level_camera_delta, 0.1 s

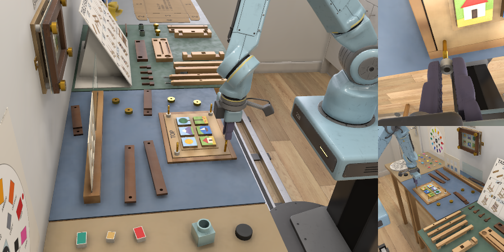R 136 570 808, 0 100 0, -16 0 99, 12. Base. Camera 640, 3 56 83, 100 -6 0

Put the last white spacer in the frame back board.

R500503500500500500497 B500500500
